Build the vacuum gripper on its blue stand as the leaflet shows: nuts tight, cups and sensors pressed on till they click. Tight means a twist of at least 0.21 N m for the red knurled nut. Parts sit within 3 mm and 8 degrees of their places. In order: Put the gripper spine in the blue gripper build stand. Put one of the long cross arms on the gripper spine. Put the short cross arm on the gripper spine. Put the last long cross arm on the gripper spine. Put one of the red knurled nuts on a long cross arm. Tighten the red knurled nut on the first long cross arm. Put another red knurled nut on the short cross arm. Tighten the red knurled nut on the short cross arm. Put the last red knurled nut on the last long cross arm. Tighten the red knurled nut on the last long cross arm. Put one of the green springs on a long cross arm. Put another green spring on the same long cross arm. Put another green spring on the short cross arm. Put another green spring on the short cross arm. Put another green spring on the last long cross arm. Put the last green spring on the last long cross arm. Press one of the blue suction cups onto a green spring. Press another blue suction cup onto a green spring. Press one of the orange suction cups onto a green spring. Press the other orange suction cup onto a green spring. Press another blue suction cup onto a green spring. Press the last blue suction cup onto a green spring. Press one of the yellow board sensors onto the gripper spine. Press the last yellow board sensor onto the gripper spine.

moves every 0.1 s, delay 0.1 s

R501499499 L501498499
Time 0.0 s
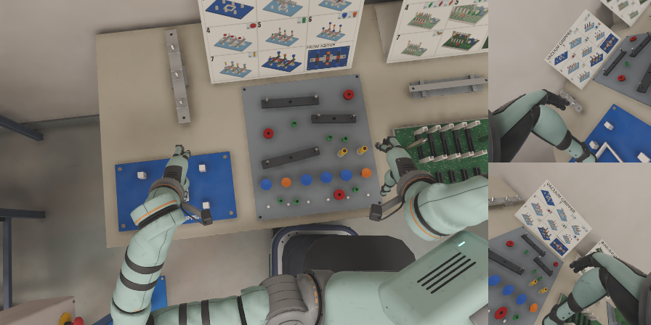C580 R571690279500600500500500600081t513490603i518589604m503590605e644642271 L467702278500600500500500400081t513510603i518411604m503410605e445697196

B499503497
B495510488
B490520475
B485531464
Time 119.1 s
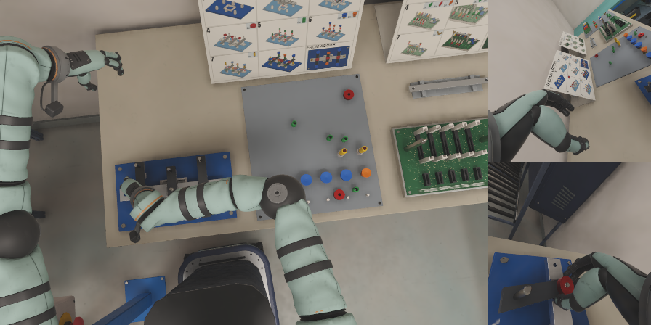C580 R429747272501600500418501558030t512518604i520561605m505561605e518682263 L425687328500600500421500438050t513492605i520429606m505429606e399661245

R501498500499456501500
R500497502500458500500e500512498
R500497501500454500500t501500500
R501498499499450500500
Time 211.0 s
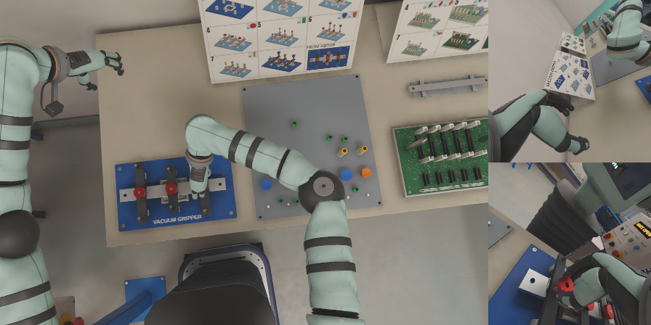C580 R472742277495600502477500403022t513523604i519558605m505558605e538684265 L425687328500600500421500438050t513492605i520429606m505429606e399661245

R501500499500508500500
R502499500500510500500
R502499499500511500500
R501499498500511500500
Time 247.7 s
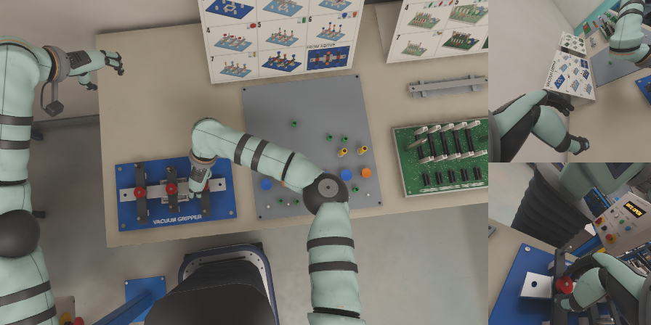C580 R471746277500600500465500406031t513518605i520561606m505561605e538687264 L425687328500600500421500438050t513492605i520429606m505429606e399662245

R501498498500497499500
hold
Rt500502500i500497499m500499500
R501499499t500505500i500494500m500496501
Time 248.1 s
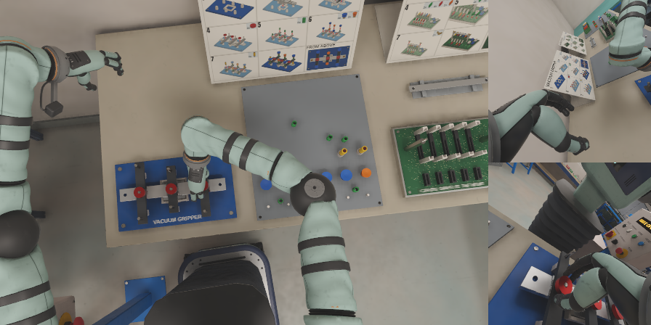C580 R471746277500600500477500403031t513518605i520561606m505561605e534687264 L425687328500600500421500438050t513492605i520429606m505429606e399662245

R501499499500502500500t500505500i500495500
R501499499500503500500t500501500i500499500m501500500
R501499499500505500500t500504499i499498499m500499499
R501499499501522500500t501508498i499496499m500497498
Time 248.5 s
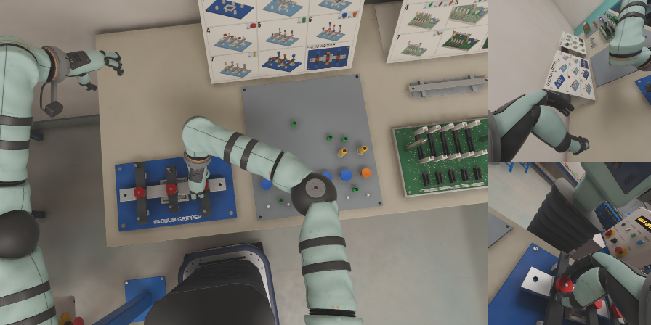C580 R471746277500600500475500403025t513520605i520558606m505558606e535687264 L425687328500600500421500438050t513492605i520429606m505429606e399662245

R501499499501542500500t501510497i499495498m500496498e538501498
R501498499500552501500t501510497i499494498
R501498499500554501500t501511497m500496498
R501499499501554501500t502513497i499493499m500495499
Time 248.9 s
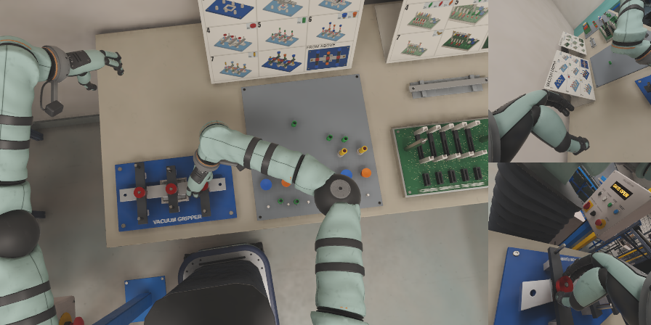C580 R471746277501600500428501431023t512522604i520557605m505558605e549687263 L425687328500600500421500438050t513492605i520429606m505429606e399661245

R501499500501554500500
R501498499500551501500t502512497
R500499497500547502500e512499496
R500499498500547501500e506519494
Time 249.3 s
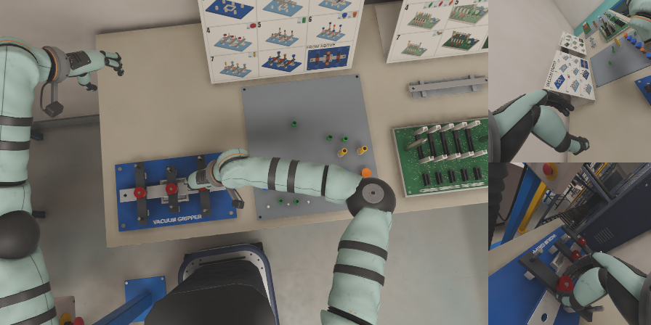C580 R472746277502600500401502513022t512523604i520558605m506558605e563682261 L425687328500600500421500438050t513492605i520429606m505429606e399661245

R500499499501551500500
R500498499501554500500
R499498500501555501500
R499499500502555500500
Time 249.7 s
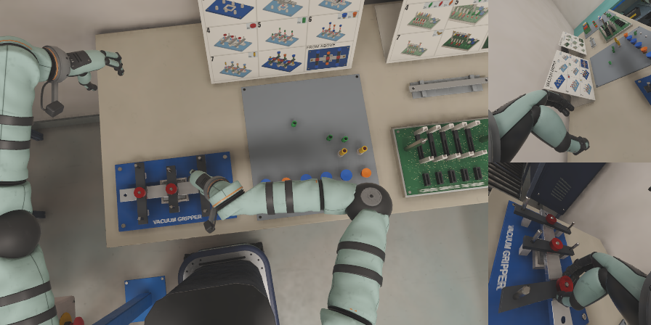C580 R472746277501600499431502573022t512523604i520557605m506558605e561690259 L425687328500600500421500438050t513492605i520429606m505429606e399662245

R500498499502555499500
R500498499502544499500
R499498500502521499500
R500497500501506499500
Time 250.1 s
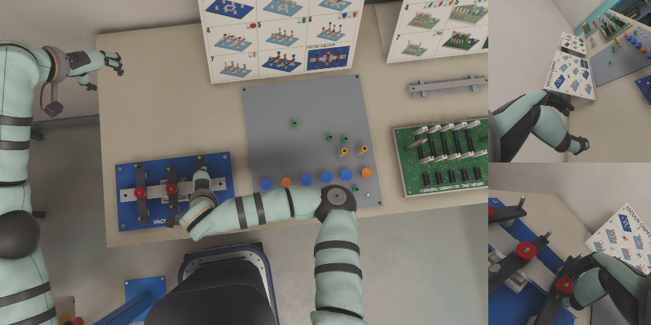C580 R471746277500600500502500600022t512522604i520557605m506558605e546699260 L425687328500600500421500438050t513492605i520429606m505429606e399661245

hold
Rt504511497i499495498m499496498
R500498499500499500500t502506499i499497499m500498499
R500498499500498500500t500501500i500499500m501500500
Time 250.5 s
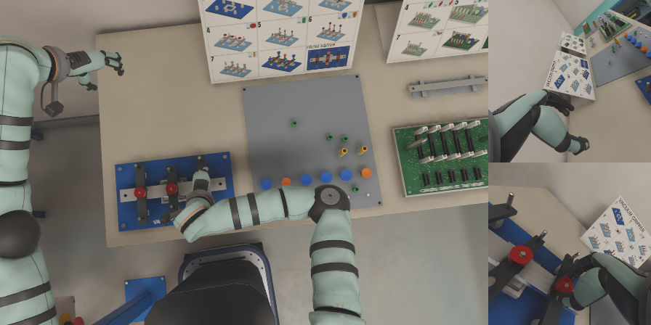C580 R471746277500600500507500600023t512522604i520557605m505557605e544699260 L425687328500600500421500438050t513492605i520429606m505429606e399661245

R501498499500498500500t499499500i500501500m501501500
R500499499500497500500t499499500i500501500m500502500
R500499499500486500500t500499500i500502500m500503500
R501499499500466500500t500498500i500503500m500503500e528490500
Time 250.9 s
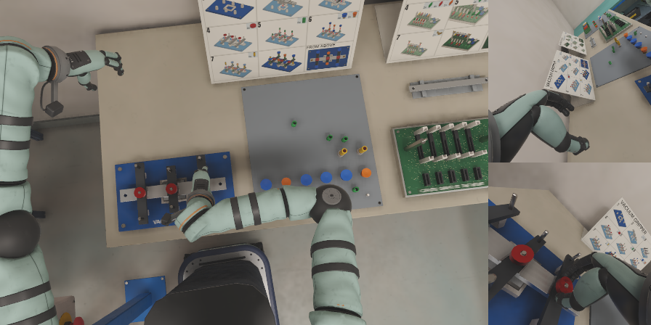C580 R471746277500600500503500600026t512520604i520558605m506559605e545699260 L425687328500600500421500438050t513492605i520429606m505429606e399661245

R501499499500451500500m500501500
R502498499500446500500
R502499499499445500500i500501500
R501499499499444501500
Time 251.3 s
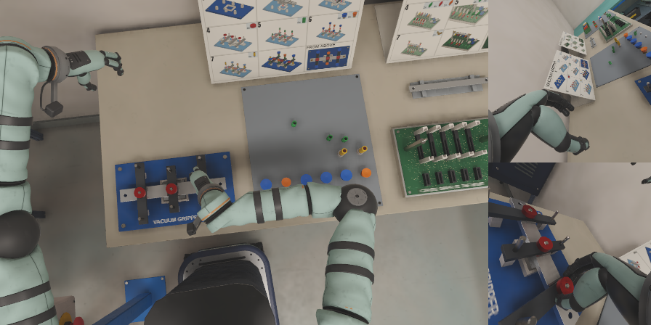C580 R471746277502600500442501582030t512518604i520561605m506561605e559693259 L425687328500600500421500438050t513492605i520429606m505429606e399662245

R500498499499446501500t501499500e505464507
R500498500499451501500m500501501
R500498501499455501500
R499497501499452501500
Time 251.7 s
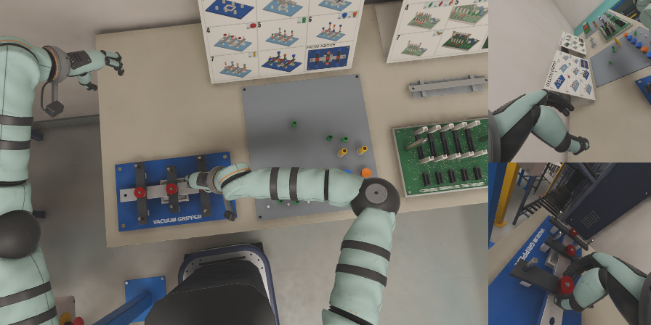C580 R472747277502600501401502514031t512517604i520561605m506561605e562680261 L425687328500600500421500438050t513492605i520429606m505429606e399661245

R499497499499447501500
R499498497498445501500
R499498497499445500500
R499498498500445500500
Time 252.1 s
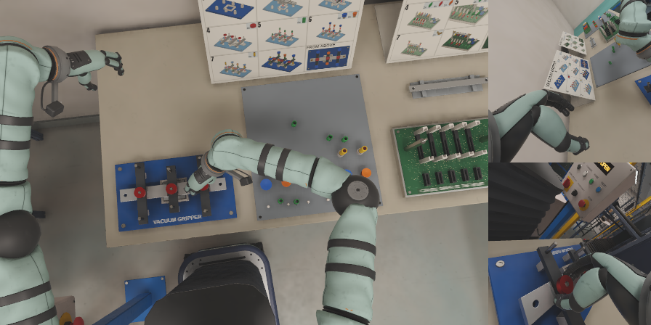C580 R472747277500600500427500432032t513517604i520561605m506561606e547686264 L426687328500600500421500438050t513492605i520429606m505429606e399662245

R499498498499449499500
R499498498499469499500
R500498498500489499500
hold
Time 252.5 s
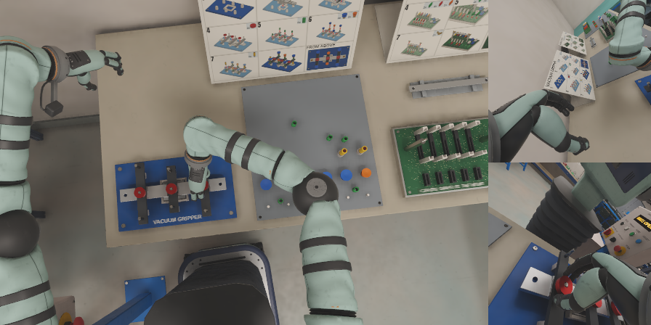C580 R471746277500600500476499403032t513517604i520561605m506561606e535686264 L425687328500600500421500438050t513492605i520429606m505429606e399662245

hold
hold
hold
R499498499500501501500t500505500i500495500m500494500
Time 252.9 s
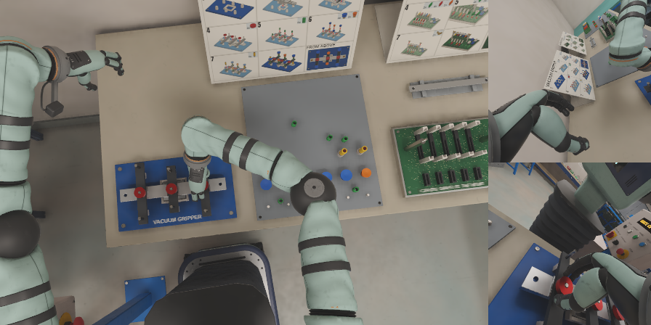C580 R471746277500600500478500403032t513517604i520561605m506561606e534686264 L425687328500600500421500438050t513492605i520429606m505429606e399662245

R499498499500502501500
R501499499500503500500t500505500i500495500
R501499499501508500500t500503499i499498499m500498499
R501499499501526500500t501509498i499496499m499496498e523499500
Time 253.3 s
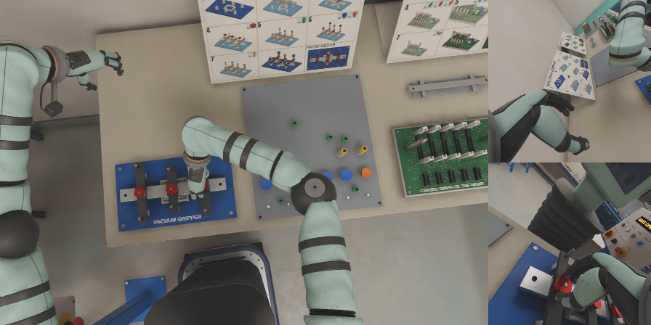C580 R471746277500600500473500404024t512521605i520558606m506557606e536686264 L425687328500600500421500438050t513492605i520429606m505429606e399662245

R501499499500545500500t502514496i499494498m499494497
R502498499500553501500i499494498
R502498499500554501500t503514496i499492498m500495498
R501499499500554501500e536485495
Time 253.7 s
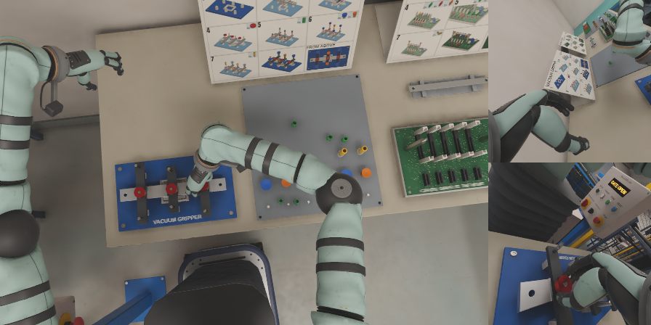C580 R471746277501600501425501433021t512523604i520557605m505555604e550686263 L425687328500600500421500438050t513492605i520429606m505429606e399661245

R501499499500554501500t503513497
R500498498500549501500m500495499
R499498496500543501500e510503496
R499499496500544501500e510535490
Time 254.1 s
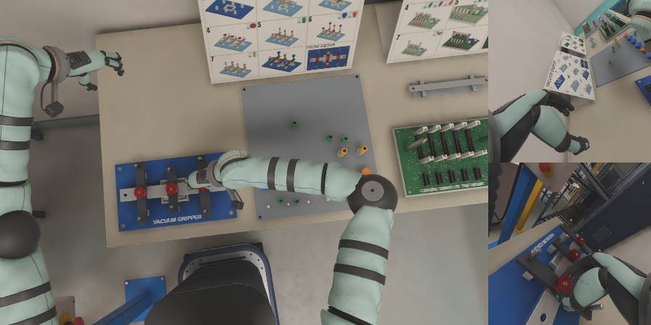C580 R471746277501600500401501515021t512522604i520557605m505554605e562678262 L425687328500600500421500438050t513492605i520429606m505429606e399661245

R500499498500550501500e501541491
R499498499501554501500t505512497i499495499m500497499
R498498499502555500500t505511497
R498498499501555500500t504510498
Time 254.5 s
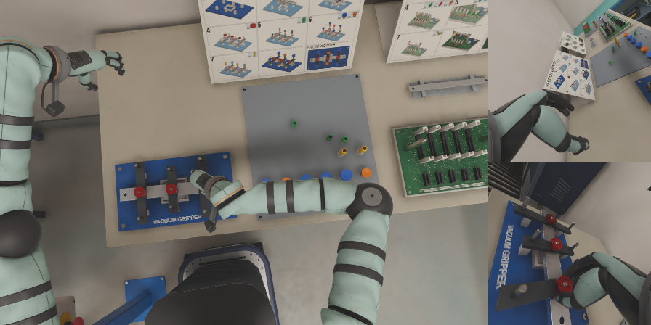C580 R472746277500600499431501573021t511522604i520556605m505554605e561690259 L426687328500600500421500438050t513492605i520429606m505429606e399662245

R498498499501555500500m500498499
R498498499502544500500i499495499
R497498499502522499500t504510498
R498498499t505510498
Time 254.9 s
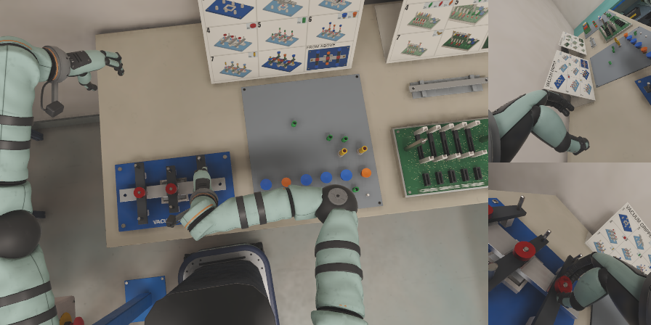C580 R472746277499600500502501600021t511521604i520556605m505555605e546699260 L425687328500600500421500438050t513492605i520429606m505429606e399662245

hold
Rt506509498
R500499499500500500500
Rt506509498
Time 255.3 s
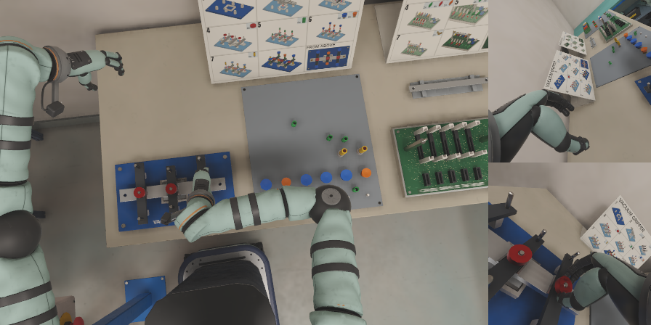C580 R472746277500600500507500600022t511521604i520556605m505555605e545699260 L426687328500600500421500438050t513492605i520429606m505429606e399662245

R499498499m500498500
hold
Rt503506499i500497499m500499500
R498498499500499500500t501501500i500499500
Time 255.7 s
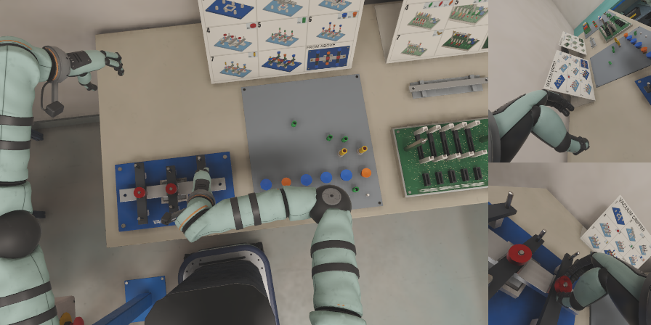C580 R472746277499600500507500600022t512521604i520557605m505555605e545699260 L426687328500600500421500438050t513492605i520429606m505429606e399662245

R498498499500498500500t500499500i500501500m500501500
R498499499500496500500t500499500i500501500m500502500
R498499499500489499500t501498500i500502500m500502500
R500499499500470499500t501498500i500503500m500503500
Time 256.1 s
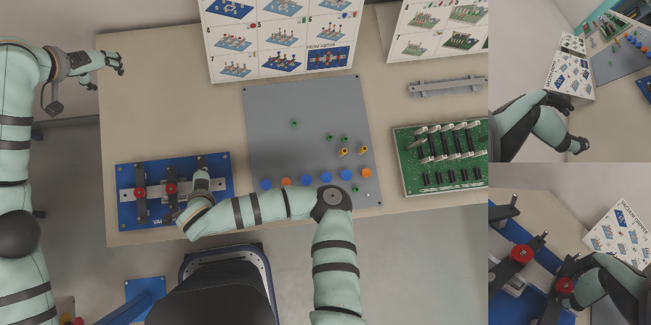C580 R471746277500600500501500600025t511519604i520558605m505557605e545699260 L425687328500600500421500438050t513492605i520429606m505429606e399662245

R501499499500453500500t501497500m500503499e537486499
R501498499500447501500t500498500
R501498499500446501500t500499500i500501500
R501499499499445500500m500501500
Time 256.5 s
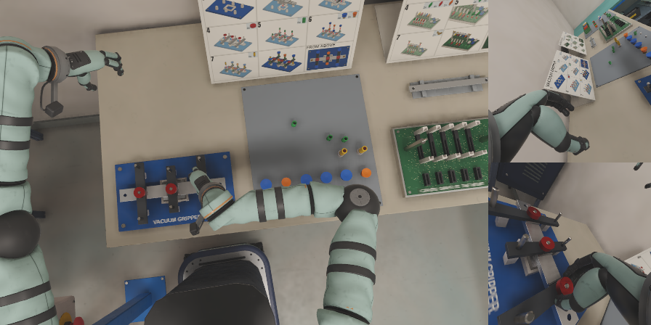C580 R471747277501600500429501571031t512517605i520561605m505560604e561692259 L426687328500600500421500438050t513492605i520429606m505429606e399662245

R501499499499446500500
R500498500499449501500
R500497501499452501500m501502501
R500498501500451501500t501500500
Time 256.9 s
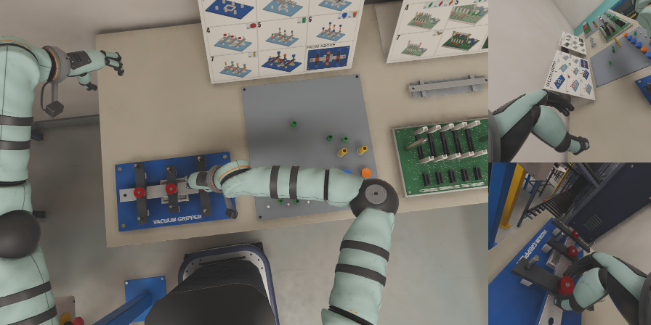C580 R472747277502600501400502499031t512517604i520561605m505561605e562682261 L425687328500600500421500438050t513492605i520429606m505429606e399662245

R499497499499447501500
R499497498498446501500
R499498498499445500500
R499498498500445500500t500501500
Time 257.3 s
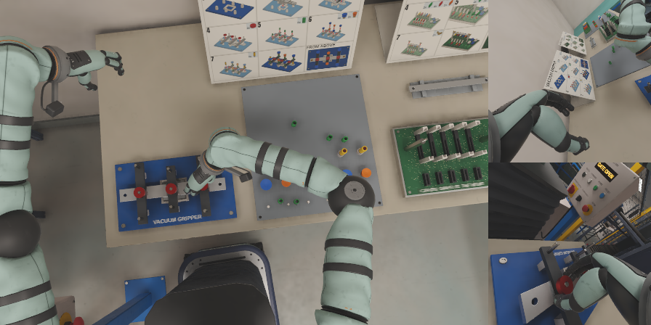C580 R471747277500600501433500426032t513517605i520561605m506562605e548687264 L426687328500600500421500438050t513492605i520429606m505429606e399662245

R499498498500448499500
R499498498500467499500
R500498499500488499500
R502498499
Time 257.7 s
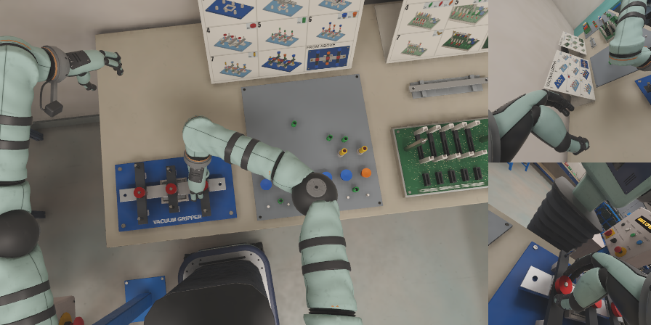C580 R471746277499600500476500403031t513518605i520561605m506562605e535687264 L425687328500600500421500438050t513492605i520429606m505429606e399662245

hold
hold
hold
R500499498500501500500t500505500i500495500m500495500
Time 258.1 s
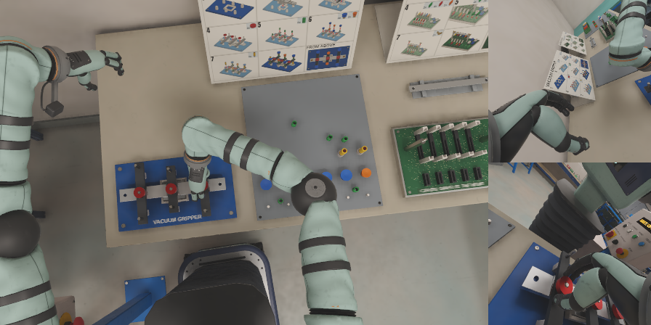C580 R471746277500600500477500403031t513518605i520561605m506562605e534687264 L425687328500600500421500438050t513492605i520429606m505429606e399662245

R500499498500502500500
R500498499500503500500t500505500i500495500m500495500
R501498499500508500500t500504499i500499499m500500499
R501499499500526500500t501509498i499497499m499498499e521499500
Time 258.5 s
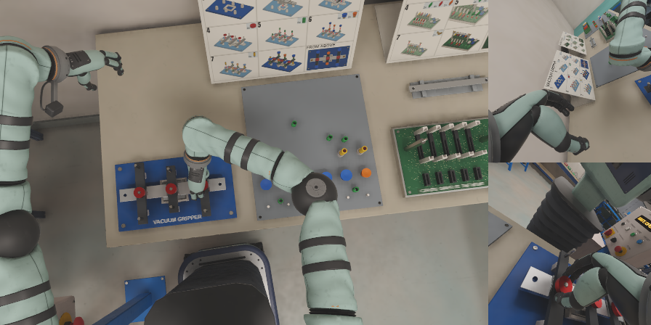C580 R471746277500600500470500405025t512520605i520558606m506557605e536687264 L425687328500600500421500438050t513492605i520429606m505429606e399662245

R501499499500544500500t502515496i499494498m499495498
R501499498500552500500t502514496
R501498498500554501500t502515496i499492498m500494498
R500498499501555501500
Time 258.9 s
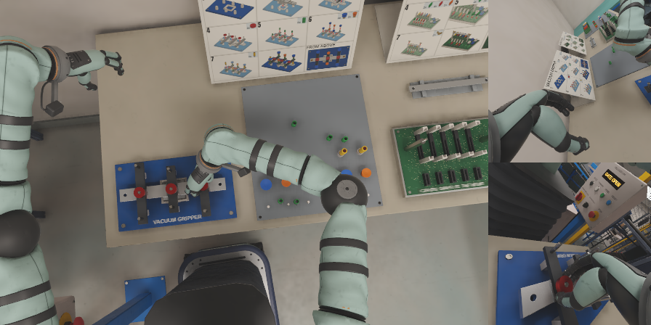C580 R471747277501600500419501441023t512522604i520557605m505557605e550687263 L426687328500600500421500438050t513492605i520429606m505429606e399662245

R500499499501554500500
R500499498500550501500
R500499498500546502500e511502496
R500499498500548501500t506514496
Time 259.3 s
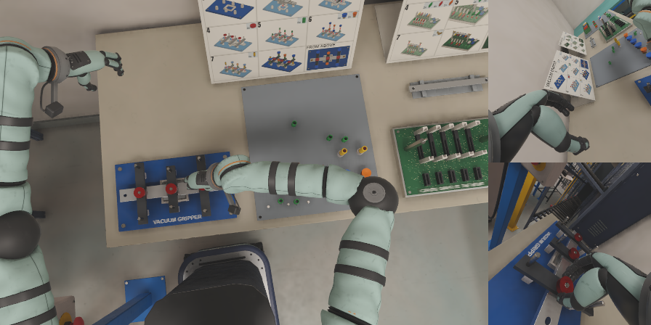C580 R471747276501600500403501524022t509522604i520556605m506558605e563681261 L425687328500600500421500438050t513492605i520429606m505429606e399662245

R500498500500552500500t507513497i499495499
R500497502501540501500t508514497m499491498
R499497500502518502500i498493498m500494498
R499498498501505500500t509514496m500496499
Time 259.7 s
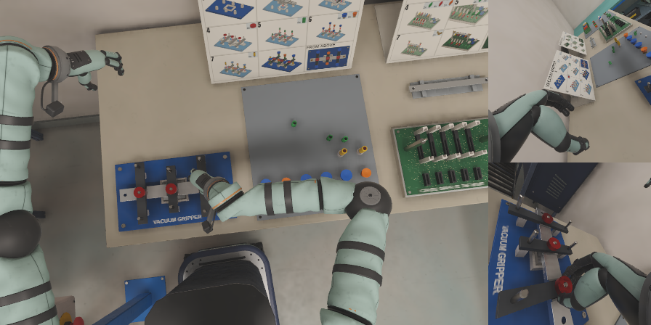C580 R471746277500600500429500571020t509522604i521556605m505555604e562688260 L426687328500600500421500438050t513492605i520429606m505429606e399662245

Rt509513497i498494499m500497499
Rt509512497i499495499m500498499
Rt505506499i499497499m500499499
R499499499500499500500t501501500i500499500m500499500
R499499499500497500500t500499500i500501500m500501500
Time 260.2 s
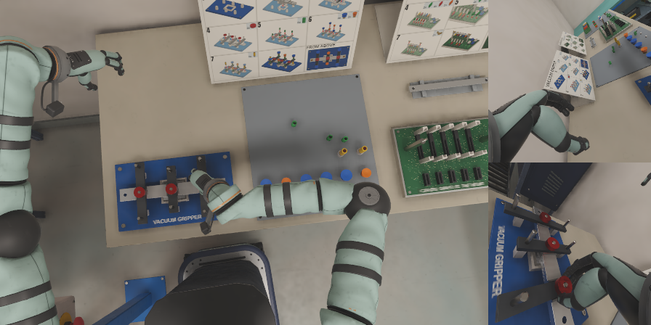C580 R471746277500600500430500572022t508522604i520556605m505555604e561689260 L426687328500600500421500438050t513492605i520429606m505429606e399662245

R499498499500496499500t500499500i500502500
R499498499500491499500t501499500i500503500m500503500
R499499498500480500500t501498500i500503500m500503500
R500499498500472500500t501498500m500503500
